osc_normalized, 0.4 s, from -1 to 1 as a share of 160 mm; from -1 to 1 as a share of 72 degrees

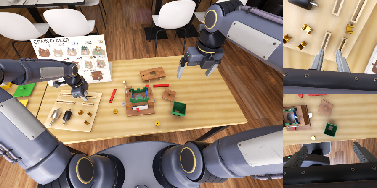R 365 -255 332, 0 0 -100, 0 -100 0, 110. L 473 273 84, 0 0 -100, 100 5 0, 29. Base. Camera 41 -8 734, 53 -6 -84, -11 -99 0

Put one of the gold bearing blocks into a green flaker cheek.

[0.001, 0.002, 0.000, 0.000, 0.000, 0.000, -1.00, 0.260, 0.319, -0.159, -0.003, 0.003, 0.007, 0.47, 0.000, 0.000, 0.000]
